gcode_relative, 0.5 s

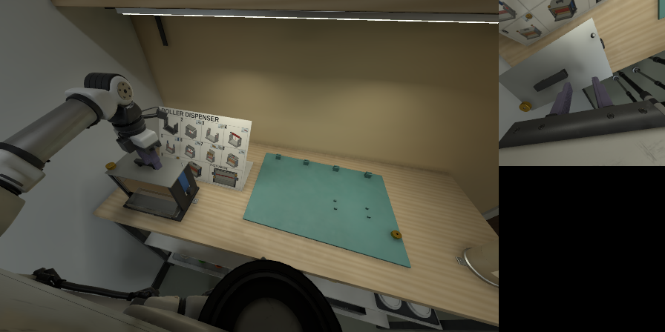R 535 406 234, -1 1 -100, -24 -97 0, 38. Base. Head 14 46. Camera 248 19 605, 67 17 -72, 24 -97 0

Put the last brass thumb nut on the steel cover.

G91 G1 X10.2 Y-137.7 Z-20.0 A0.1 B-0.1 C11.5 S41.3
